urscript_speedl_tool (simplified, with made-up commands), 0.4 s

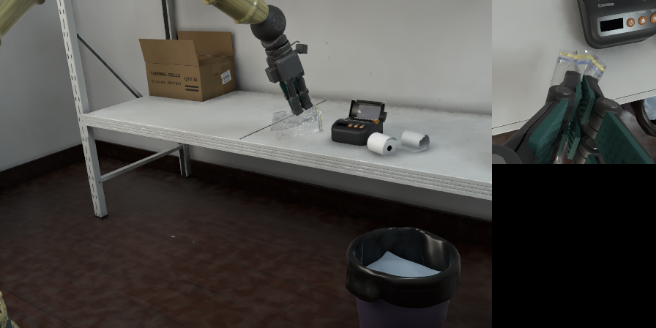R 117 360 1418, 32 94 15, 41 1 -91, 2. Camera 892, -2 34 94, 100 7 0

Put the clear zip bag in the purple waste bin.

speedl(in_tool([-0.019, 0.238, -0.016, 0.11, 0.00, -0.32]), a=5)
rq_move(255)
